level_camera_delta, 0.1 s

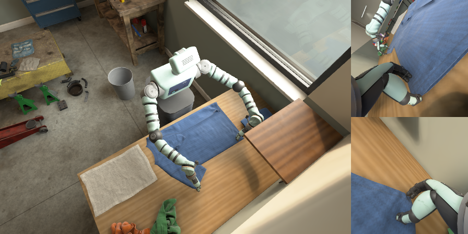R 169 1329 211, 0 100 0, 53 0 -85, 48, tips 13 8 104, 18 67 105, 4 69 105. L 536 1328 557, 9 98 -15, 85 0 53, 44, tips 13 -11 104, 18 -70 105, 3 -67 105. Base. Camera 1342, 2 88 48, 100 -3 0

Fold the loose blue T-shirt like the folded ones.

R500505499500500500481t500506500i500495500m500495500 L501503499501500500492t500496500i500505500m500505500 B500500500
